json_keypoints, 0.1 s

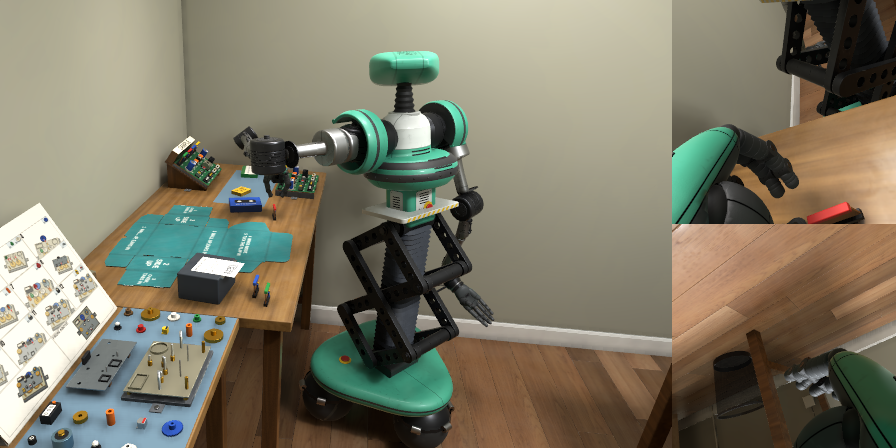R -200 -287 452, -95 32 -1, -20 -63 -75, 96, tips 15 -12 123, 21 106 124, 4 106 125, -13 107 122, -28 104 102. L 334 298 886, 1 0 -100, 34 94 0, 24, tips 15 -27 124, 24 -66 125, 6 -67 125, -10 -40 66, -21 -39 59. Base. Camera -1057 1303 1546, 67 -62 -41, -66 -75 7
{"right": {"points": [-86.0, -325.1, 452.7, -188.1, -250.6, 495.2, -211.6, -323.5, 408.1], "thumb": [15.0, -12.1, 123.0], "index": [21.1, 105.7, 124.2], "middle": [4.0, 106.4, 125.3], "ring": [-12.5, 106.8, 121.6], "little": [-28.1, 104.4, 102.2]}, "left": {"points": [333.2, 298.3, 1006.2, 341.8, 318.7, 886.3, 327.0, 277.2, 886.2], "thumb": [15.1, -27.5, 124.2], "index": [23.9, -66.4, 125.4], "middle": [6.4, -66.7, 125.0], "ring": [-9.9, -39.9, 65.7], "little": [-21.1, -39.4, 59.3]}, "base": [0.0, 0.0, 0.000]}

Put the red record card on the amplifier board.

{"right": {"thumb": [14.9, -12.0, 123.1], "index": [21.1, 105.6, 124.2], "middle": [3.9, 106.3, 125.3], "ring": [-12.6, 106.7, 121.6]}, "left": {"points": [324.0, 308.9, 1002.9, 334.7, 328.8, 883.1, 313.5, 290.2, 882.8], "index": [23.9, -65.8, 125.4], "middle": [6.3, -66.8, 124.9], "ring": [-9.9, -39.8, 65.6], "little": [-21.5, -39.5, 59.0]}, "base": [0.1, -0.1, 0.000]}
